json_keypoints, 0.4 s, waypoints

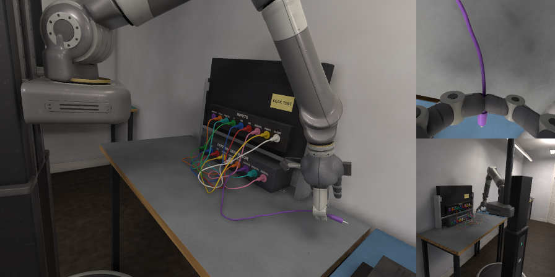R 636 -304 60, 25 -12 -96, 81 57 14, 0, tips 0 -12 158, 30 97 175, 0 7 161, -30 106 171. Base. Camera 93 -637 391, 43 85 -28, 90 -42 11
{"arm": {"points": [606.0, -289.3, 175.4, 627.8, -309.9, 58.7, 644.1, -298.6, 61.5], "thumb": [0.0, -12.1, 158.4], "index": [30.3, 97.1, 175.3], "middle": [0.0, 6.5, 161.4], "ring": [-30.3, 106.4, 171.4]}, "base": [0.0, 0.0, 0.000]}

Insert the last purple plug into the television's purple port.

{"arm": {"points": [601.4, -287.5, 181.0, 623.5, -307.7, 64.3, 639.6, -296.1, 67.1], "thumb": [0.0, -0.8, 151.1], "index": [30.3, 95.0, 176.2], "middle": [0.0, -12.1, 148.6], "ring": [-30.3, 100.1, 174.2]}}
